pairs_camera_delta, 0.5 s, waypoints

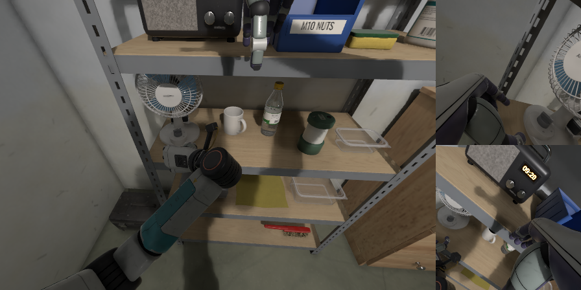R 54 -151 268, 0 75 66, 7 -66 75, 93, tips 15 -10 122, 21 103 119, 4 105 123, -13 105 119, -28 101 98. L -123 4 547, -13 -22 97, 99 -10 11, 29, tips 15 -14 122, 15 -80 123, 6 -36 86, -9 -31 79, -18 -32 70. Camera 1247, 0 -75 -66

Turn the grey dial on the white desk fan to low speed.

done
